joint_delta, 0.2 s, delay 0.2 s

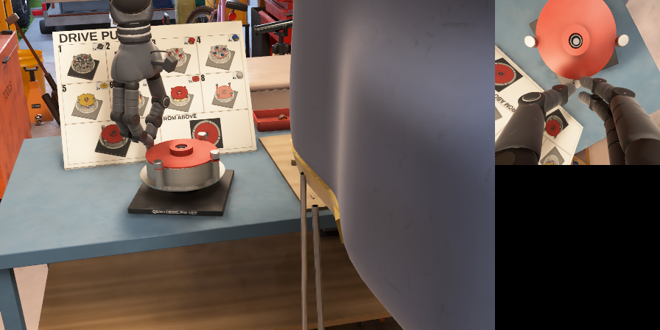R joints 97 -9 -110 87 -70 8 56, 653 286 118, 0 -1 -100, -65 76 -1, 5, tips 0 -15 177, 15 13 178, -15 12 178. Torso joints 842. Camera -428 410 534, 87 -26 -42, -30 -95 -2

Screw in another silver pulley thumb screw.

R550479438516575547056499t500500500i500500500m500500500 T501
